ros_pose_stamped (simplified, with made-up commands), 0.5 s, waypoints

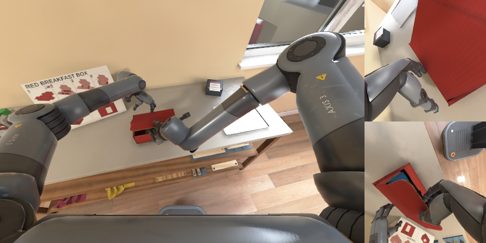R 481 125 174, 74 62 -27, -29 -7 -95, 24, tips 17 27 123, 25 66 124, 6 69 124, -14 68 121. L 668 237 95, 4 40 -91, -23 89 38, 85, tips 17 4 124, 28 -96 125, 6 -97 125, -17 -98 121. Base. Head 0 52. Camera 126 0 668, 62 0 -79, 0 -100 0
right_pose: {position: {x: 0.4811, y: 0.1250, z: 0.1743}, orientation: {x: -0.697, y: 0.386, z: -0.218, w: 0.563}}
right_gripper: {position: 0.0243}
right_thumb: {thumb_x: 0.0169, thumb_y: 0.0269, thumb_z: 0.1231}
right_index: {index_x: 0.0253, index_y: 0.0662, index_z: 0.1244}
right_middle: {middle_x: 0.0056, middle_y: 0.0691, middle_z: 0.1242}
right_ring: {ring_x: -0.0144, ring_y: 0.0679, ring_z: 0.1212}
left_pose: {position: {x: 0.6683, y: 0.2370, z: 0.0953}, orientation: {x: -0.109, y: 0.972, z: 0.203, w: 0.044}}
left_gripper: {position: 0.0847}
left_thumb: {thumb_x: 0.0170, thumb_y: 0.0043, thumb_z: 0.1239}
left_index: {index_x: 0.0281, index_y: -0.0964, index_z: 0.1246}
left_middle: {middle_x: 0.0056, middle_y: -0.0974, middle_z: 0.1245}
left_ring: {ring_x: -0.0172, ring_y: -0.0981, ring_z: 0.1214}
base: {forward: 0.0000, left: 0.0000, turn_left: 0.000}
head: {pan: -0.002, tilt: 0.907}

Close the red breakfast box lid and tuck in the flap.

right_pose: {position: {x: 0.4871, y: 0.1270, z: 0.1743}, orientation: {x: -0.692, y: 0.378, z: -0.227, w: 0.572}}
right_gripper: {position: 0.0000}
right_thumb: {thumb_x: 0.0205, thumb_y: 0.0606, thumb_z: 0.1101}
right_index: {index_x: 0.0239, index_y: 0.0468, index_z: 0.1174}
right_middle: {middle_x: 0.0056, middle_y: 0.0576, middle_z: 0.1209}
right_ring: {ring_x: -0.0142, ring_y: 0.0614, ring_z: 0.1212}
left_pose: {position: {x: 0.6563, y: 0.2250, z: 0.1013}, orientation: {x: -0.263, y: 0.929, z: 0.260, w: -0.007}}
left_gripper: {position: 0.0872}
left_thumb: {thumb_x: 0.0170, thumb_y: 0.0047, thumb_z: 0.1235}
left_index: {index_x: 0.0282, index_y: -0.0991, index_z: 0.1248}
left_middle: {middle_x: 0.0056, middle_y: -0.0983, middle_z: 0.1245}
left_ring: {ring_x: -0.0172, ring_y: -0.0991, ring_z: 0.1214}
base: {forward: 0.0000, left: 0.0000, turn_left: -0.001}
